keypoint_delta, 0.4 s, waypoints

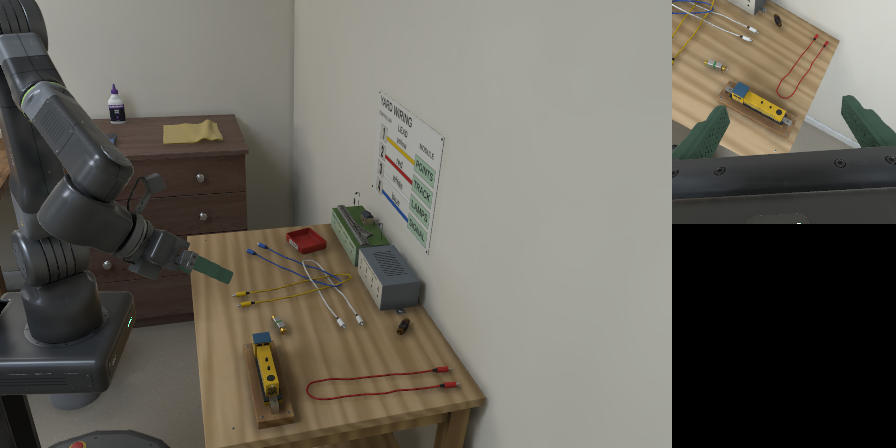R -194 494 773, 67 64 39, 67 -29 -68, 110. Base. Camera 815, 2 46 89, 100 -4 0

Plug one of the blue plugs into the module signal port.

R543507521460527481497488561 B500500500
